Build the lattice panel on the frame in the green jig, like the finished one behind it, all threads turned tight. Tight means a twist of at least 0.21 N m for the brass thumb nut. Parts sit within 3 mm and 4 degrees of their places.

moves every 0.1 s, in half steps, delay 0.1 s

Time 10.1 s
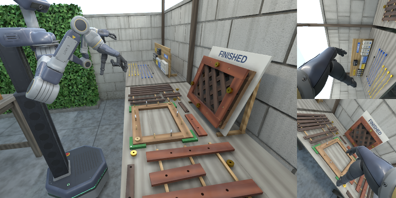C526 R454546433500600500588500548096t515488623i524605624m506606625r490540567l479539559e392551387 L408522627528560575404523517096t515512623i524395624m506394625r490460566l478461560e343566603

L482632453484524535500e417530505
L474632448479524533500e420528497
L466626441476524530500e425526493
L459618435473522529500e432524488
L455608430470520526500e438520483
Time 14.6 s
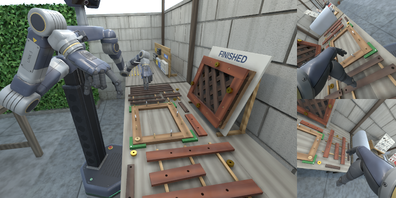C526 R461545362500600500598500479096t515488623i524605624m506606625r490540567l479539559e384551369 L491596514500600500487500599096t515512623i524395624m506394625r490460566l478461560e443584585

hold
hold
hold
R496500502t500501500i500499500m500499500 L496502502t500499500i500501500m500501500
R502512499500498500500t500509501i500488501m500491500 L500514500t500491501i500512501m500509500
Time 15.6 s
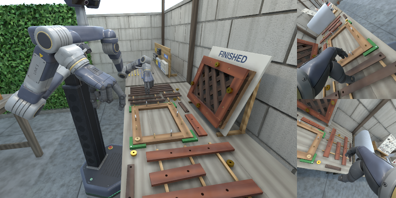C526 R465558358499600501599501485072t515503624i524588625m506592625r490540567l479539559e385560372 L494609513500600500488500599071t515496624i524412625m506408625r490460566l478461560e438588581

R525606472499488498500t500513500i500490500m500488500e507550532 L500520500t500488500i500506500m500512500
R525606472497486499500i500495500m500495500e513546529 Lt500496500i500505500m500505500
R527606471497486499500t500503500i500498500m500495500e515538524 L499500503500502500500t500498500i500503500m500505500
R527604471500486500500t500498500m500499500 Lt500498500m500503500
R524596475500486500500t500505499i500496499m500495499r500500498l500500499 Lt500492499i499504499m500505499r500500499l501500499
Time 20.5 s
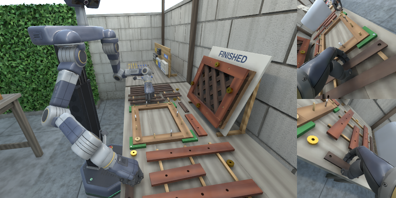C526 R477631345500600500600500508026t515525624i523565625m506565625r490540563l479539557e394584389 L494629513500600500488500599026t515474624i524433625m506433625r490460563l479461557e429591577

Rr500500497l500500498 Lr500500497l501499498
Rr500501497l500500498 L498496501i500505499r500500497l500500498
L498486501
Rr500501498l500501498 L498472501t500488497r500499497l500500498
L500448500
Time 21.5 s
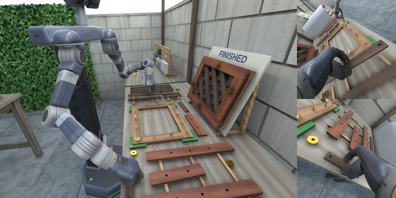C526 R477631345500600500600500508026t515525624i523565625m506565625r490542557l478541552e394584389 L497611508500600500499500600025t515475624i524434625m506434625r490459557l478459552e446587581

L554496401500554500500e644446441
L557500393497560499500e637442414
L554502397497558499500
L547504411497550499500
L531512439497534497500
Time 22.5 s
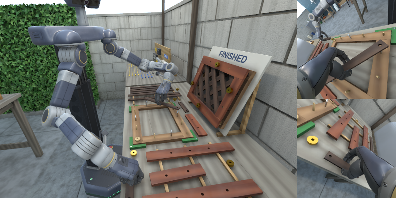C526 R477631345500600500600500508026t515525624i523565625m506565625r490542556l478542551e394584390 L517613471500600499563501578025t515475624i524434625m506434625r490458556l478458551e491567551

L499500503
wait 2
L499506503
L498518501499498498500
L498524501
L499524503500498500500
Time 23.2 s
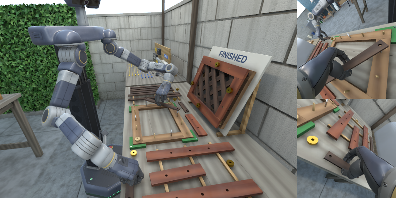C526 R477631345500600500600500508026t515525624i523565625m506565625r490542556l478542551e394584390 L517615471500600498562501578025t515475624i524434625m506434625r490458556l478458551e490568551

L499516503
L498506501
hold
hold
L499508503t502489498i499505499r500499500
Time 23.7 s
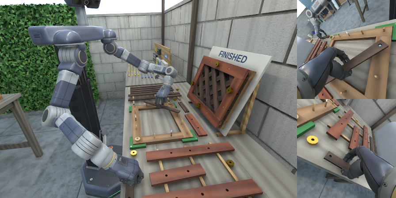C526 R477631345500600500600500508025t515525624i523565625m506565625r490542556l478542551e394584390 L517619472500600499562501579025t515475624i524434625m506434625r490458556l478458551e489570551

L499518503
L498526501
L498528501499500498500
L498526501e499502498
L499520503
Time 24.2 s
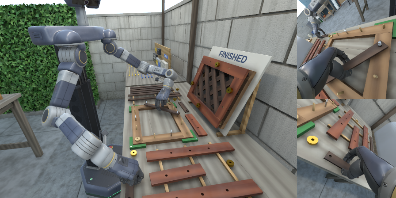C526 R477631345500600500600500508025t515525624i523565625m506565625r490542556l478542551e394584390 L517624471501600498562501579025t515475624i523434625m506434625r490457556l478458551e488571550

L499510503
hold
Rt501512498i499494498r500501500
hold
R498500501 Lt501491498i499504499m500504499
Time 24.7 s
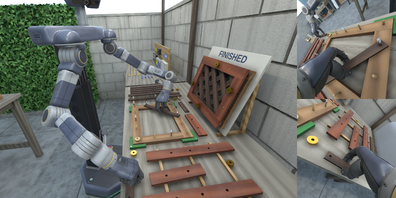C526 R477631345500600500600500508025t515525624i523565625m506565625r490543556l478542551e394584390 L517627472501600498562501579025t515475624i523434625m506434625r490457556l478458551e488572550

R498490501 L498500501t500497500i500501500m500501500
R497476503 Lt500501500i500499500m500499500
R497454503e492486486 Lt500502500i500498500m500498500
R499436503e491480480 Lt500503500i500496500m500497500
R500422511500496500500e495478478 Lt500504500i500496500m500496500
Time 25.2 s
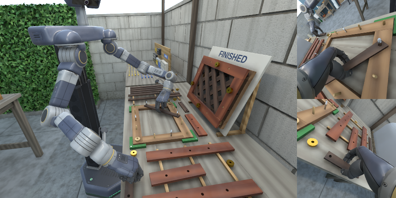C526 R477626345500600500600500508026t515525625i523565625m506565625r490543556l478542551e392583388 L517627471501600498562501579029t515477625i523433625m506433626r490457556l478458551e488572550

R505418526500492500500e497480477 L499496503t500504500i500495500m500494500r500502503l500501504
R510436554500482500500e499488487 L499484503i500496500r500503504l500501503
R514460583500472500500e504498498 L500466504r500502507l501502506
R519482605500464500500e509506505 L501440508500498500500l500500503
R521494615501460502500 L505424517500494500500r500500504l500500503
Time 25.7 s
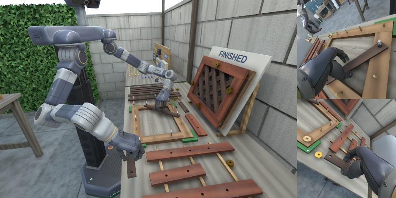C526 R480609356500600500598500521026t515525625i523565625m506565625r490543556l478542551e391580385 L517624472501600498562501579039t515481625i523426625m506426626r490460560l478460554e488571551

R521498617501458502500 L518434542500486500500l500500502
R523498616502458499500 L531452567500476500500r500500502
R522498619502458499500e528504499 L540474589501468502500r500500502
R521498617501460502500e532500493 L547492602501464502500l501500501e475500563
R519500611501462502500e539500494 L550500607501462502500e470502558
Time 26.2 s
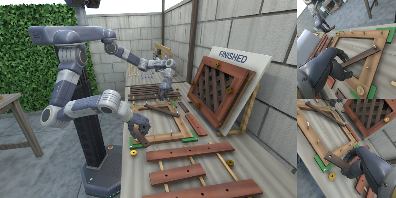C526 R486608388500600500582500558026t515525625i523565625m506565625r490543556l478542551e397582387 L524609485501600499547501589040t515481625i523426625m506426626r490460565l478460558e487568562

R518502603502464499500e542500495 L550500607500462500500e470502552
R513510577502472499500 L549500605500462500500l500501501e471500545
R508520549500484500500 L549500605502462499500e475496539
R503526523500492500500 L548500603503464501500e481494532
R501528506 L546500598501466502500e486490528
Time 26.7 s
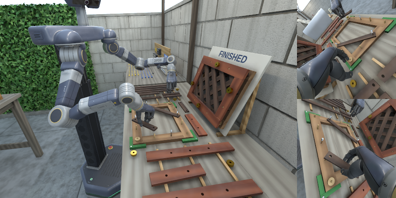C526 R491611411499600499562501578026t515525625i523565625m506565625r490543556l478542551e405583386 L538609515501600499511501599040t515481625i523426625m506426626r490460566l478461560e478568577

R500518500 L537504578500472500500
R497508499 L525512554502480499500
L513522529502488499500
L502526510
L498518501
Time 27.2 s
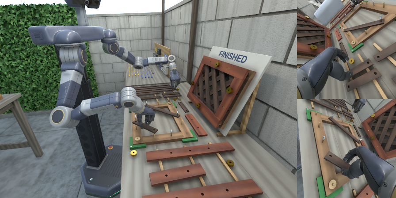C526 R491615412499600500561501579026t515525625i523565625m506565625r490543556l478542551e405584388 L547612534500600500488500599040t515481625i523426625m506426626r490460566l478461560e475568581

hold
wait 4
R497500499 L497498499
hold
L497498499
hold
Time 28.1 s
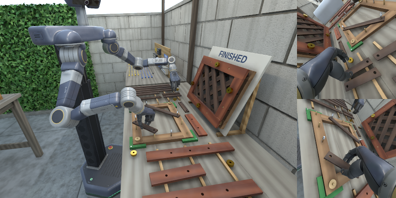C526 R491615412499600500561501579026t515525625i523565625m506565625r490543556l478542551e404584388 L547614534500600500488500599040t515481625i523426625m506426626r490460566l478461560e475569581

hold
R500508500 L498518501
R500520500 L498538501
R498524501500498500500 L496552502
R498524501 L496554502
R498514501 L496544502
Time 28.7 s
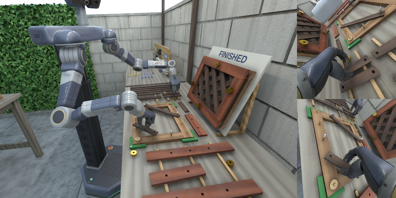C526 R491620412498600500560501580026t515525625i523565625m506565625r490543556l478542551e404585389 L547623534500600500488500599040t515481625i523426625m506426626r490460566l478461560e474571579

R498504501 L498530501
L497514499
hold
L498500501m500499500
hold
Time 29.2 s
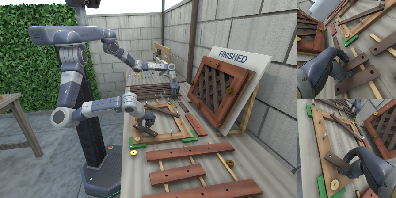C526 R491621412499600500560501580026t515525625i523565625m506565625r490543556l478542551e404586390 L547629534500600500488500599040t515481625i523426625m506426625r490460566l478461560e473573577

hold
hold
R497508499499500498500 Lt500496500i500502500m500503500
R498518501 Lt500494500i500505500m500505500
R496522502500502496500 Lm500505500
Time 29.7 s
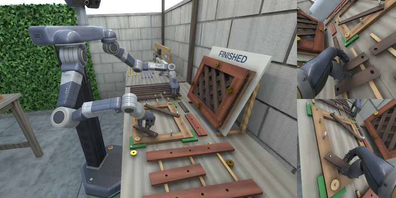C526 R491622412499600499560501580026t515525625i523565625m506565625r490543556l478542551e404586390 L547629534500600500488500599037t515479625i523427625m506427625r490460566l478461560e473573577

R496520502 Lt500495500i500505500m500505500
R498512501499500498500 Lt500495500i500505500m500505500
Lt500495500i500505500m500505500
Lt500497499i500501499m500501499
Lt500493498i500502499m500502499r500500499l501499499
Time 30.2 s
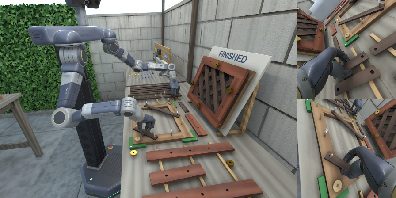C526 R491626412501600499561500579026t515525625i523565625m506565625r490543556l478542551e402588393 L547629534500600500488500599027t515475625i524433626m506433626r490460566l478461560e473573577

Rt500509498i500496499m500496499 L498498501t501488497i499504499m500504498r500500497l501500497
Rt500503500i500499500m500499500 L498488501t501487497i499505499m500505498
Rt500499500i500501500m500501500 L498474501i499506499m500506498r500500497l501500497e502488510
Rt500498500i500502500m500502500 L498456501r500500497l501499497e504482516
Rt500497500i500503500m500503500 L495440498
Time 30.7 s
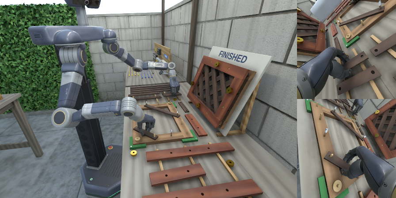C526 R491626412501600499561500579028t515523625i523566625m506566625r490543556l478542551e402588393 L547625534500600500488500599025t515473624i523432625m507432625r490460563l479461556e473572578

Rt500496500i500504500m500504500 L481428495500508500500r500500497l500500498
R498496501t500496500i500506500m500506500r500498503l501498504 L461428490500520500500r500500497l500500498
R497484499i500505500m500505500r500499503l500499503 L433448481500534500500
R497464499500502500500t500499499r500498507l501498506 L408472474498546501500r500499497l500499498e480504515
R499440494500506500500m500502500r500500504l500499503 L393490469498554501500e477510512
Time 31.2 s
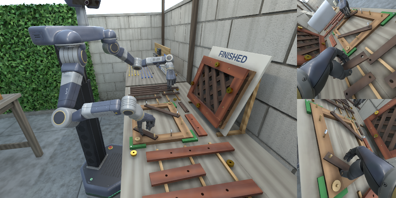C526 R491623412501600499561500579040t515519625i524573625m506573625r490542559l478541554e402588392 L536609531501600500507500600025t515473624i523433625m507433625r490460559l479460553e472569583

R505424485500514500500i500501500r500500504l500500503 L389498469500558500500e478514505
R515436468500532500500r500500502l500500502 L392502470501558502500e481516502
R524460449500550500500r500500502 L402500474499552503500r500499499l500499499e487512499
R530482433502564499500 L428500478499538503500
R532494426502572499500r500499501l501500501 L455500486500522500500
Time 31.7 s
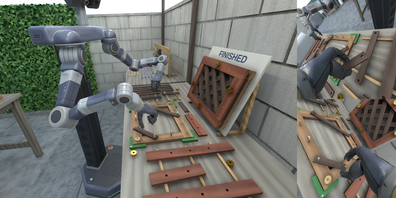C526 R495609403501600499582500557041t515519624i524574625m506575625r490541564l478540558e404584388 L509608523501600499555500584025t515473624i523433625m507433625r490459557l478459551e465573585

R533498425500574500500r500499501e504504505 L478502494501510502500r499498499
R535500424500574500500e513500501 L493500499
R535500424499574498500r500500501e522500500
R536500426499574498500r500500501 L498500501498500501500
R535500424500576500500
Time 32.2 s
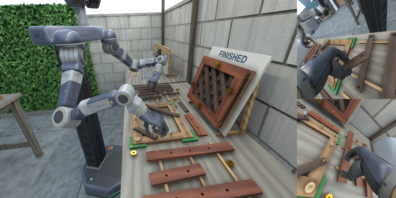C526 R505608382500600500599500490041t515519624i524574625m506575625r490540566l479540559e406585389 L505609522500600500561500580025t515473624i523433625m507433625r490457556l478458551e465574585

R535500424498576501500
R535500424498574501500
R535500424498574501500e563474484
R535500424498574501500e569466484
R533500425498574501500e578460489
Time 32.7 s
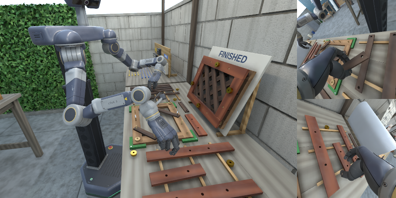C526 R516608361500600501568500427041t515519624i524574625m506575625r490540566l479540559e420582386 L505609522500600499561501580025t515473624i523433625m507433625r490457556l478458551e465574585

R532498428500572500500e582456493
R529498435498566501500e582452500
R522498454498548501500e566458502 L498498501
R512498473498530501500
R503498488498514501500
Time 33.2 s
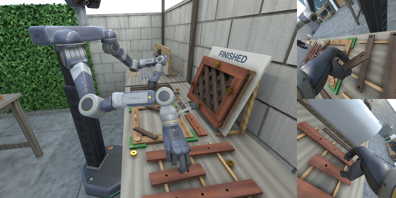C526 R524608344500600501518501402041t515519624i524574625m506575625r490540566l479540559e440570385 L505609522499600499561501580025t515473624i523433625m507433625r490457556l478458551e464574585

hold
hold
R496500502500500500500
hold
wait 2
R498498501 L499500503
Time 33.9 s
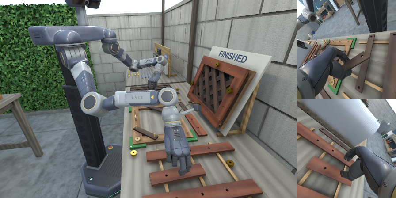C526 R524608343500600500514500401041t515519624i524574625m506575625r490540566l479540559e443568385 L505609522499600499561501580025t515473624i523433625m507433625r490457556l478458551e465574585

hold
hold
hold
B502497500
B510490499
B520479499
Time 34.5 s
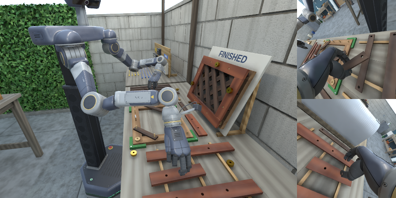C526 R524608342500600500514500401041t515519624i524574625m506575625r490540566l479540559e443568385 L505609521500600499561501580025t515473624i523433625m507433625r490457556l478458551e465574584

L503500492502500499500 B529469498
B536462498
B539459498
B538459498
B534464498
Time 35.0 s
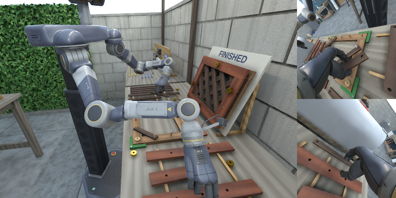C526 R537609318500600500513501401041t515519624i524574625m506575625r490540566l479540559e455568364 L520609497500600500561500579025t515473624i523433625m507433625r490457556l478458551e478574563

B527471498
B518480499
B508491499
hold
hold
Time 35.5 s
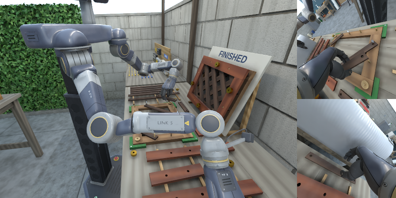C526 R544609303500600501513501401041t515519624i524574625m506575625r490540566l479540559e463569347 L528609482500600500562500579025t515473624i523433625m507433625r490457556l478458551e487574547

hold
hold
hold
hold
hold
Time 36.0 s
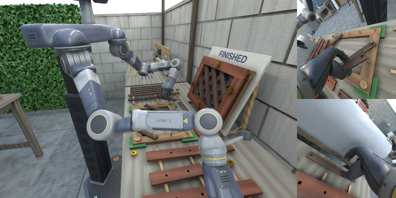C526 R544609304500600500513500401041t515519624i524574625m506575625r490540566l479540559e463568348 L527609483500600500562500579025t515473624i523433625m507433625r490457556l478458551e488574547

hold
hold
R498512501 L499516503
R498528501 L499534503499500503500
R498542501 L497542503
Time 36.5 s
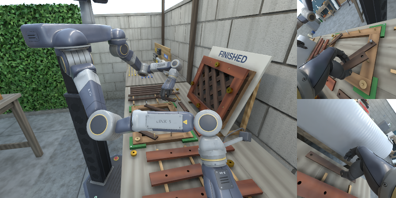C526 R544611304500600500513500401041t515519624i524574625m506575625r490540566l479540559e463569348 L527611484500600499562501579025t515473624i523433625m507433625r490457556l478458551e487575547

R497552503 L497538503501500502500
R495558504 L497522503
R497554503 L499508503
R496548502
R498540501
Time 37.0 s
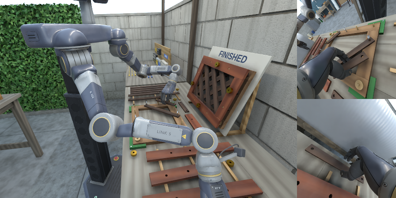C526 R544625305500600500513500401041t515519624i524574625m506575625r490540566l479540559e463573351 L527618484498600500561502579025t515473624i523433625m507433625r490457556l478458551e485577545

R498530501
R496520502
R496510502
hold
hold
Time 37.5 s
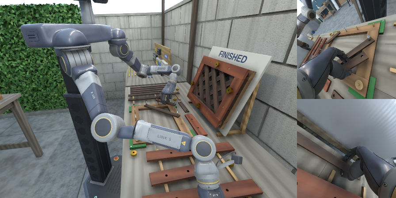C526 R544631305500600500513500401041t515519624i524574625m506575625r490540566l479540559e463574353 L527618484498600499562501579025t515473624i523433625m507433625r490457556l478458551e485577545

hold
R498490501t500501500 L498506501
R498474501 L496510502499498498500
R497448499e498486486 L496514502
R496432500e497484482 L496514502
R496442502e501486487
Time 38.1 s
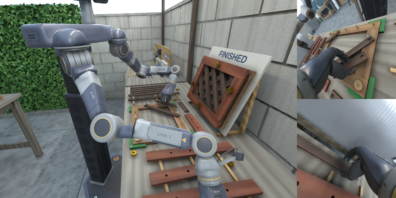C526 R544626305500600500513500401040t515519624i524574625m506575625r490540566l479540559e463573351 L527620484499600499561501579025t515473624i523433625m507433625r490457556l478458551e484578545

R498462501 L498502501
R499480503
hold
R498498501 L498498501
hold
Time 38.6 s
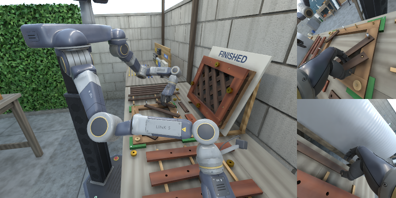C526 R543617305500600500513500401040t515520624i524574625m506575625r490540566l479540559e462571349 L527622484499600499561501579025t515473624i523433625m507433625r490457556l478458551e484579545

hold
hold
R510498502 L498508501
R523498508499502498500 L498518501498500501500t502489497i500506498m499506498
R541498511 L498522501
R553498512 L499522503497498499500
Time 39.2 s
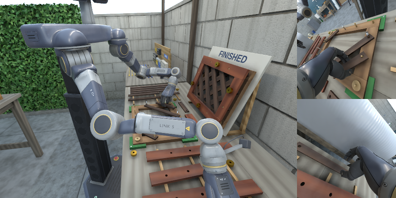C526 R547617306500600500512500401040t515520624i524574625m506575625r490540566l479540559e465570350 L527624484498600498561502579025t515473624i524433625m506433625r490457556l478458551e483579545

R546496511
R528498510
R513498505 L496500502
R501498502
hold
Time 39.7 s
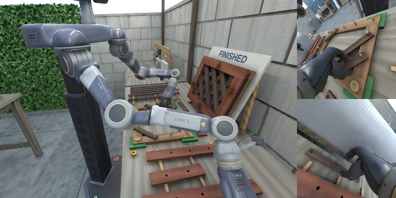C526 R557617308500600500512500401040t515520624i524574625m506575625r490540566l479540559e476563354 L527627484499600498560502580025t515473624i524433625m506433625r490457556l478458551e482580544

hold
R498518501
R498540501
R496552500
R496554500
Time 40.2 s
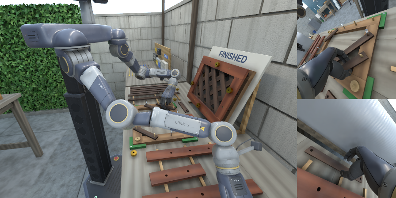C526 R556623307500600500512500401040t515520624i524574625m506575625r490540566l479540559e476564355 L527627484499600498560502580025t515473624i524433625m506433625r490457556l478458551e482580544

R496544502
R498528501500500500500
R498514501
hold
hold
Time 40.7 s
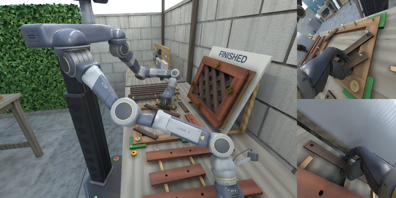C526 R556631307500600500512500401039t515520624i523574625m506574625r490540566l479540559e479564359 L527627485499600497560503580025t515473624i524433625m506433625r490457556l478458551e482580544

Rt500503500i500496500m500496500
Rt500504500m500495500
Ri500495500
Rt500504500i500495500m500495500
Ri500495500m500495500
Rt500504500i500495500
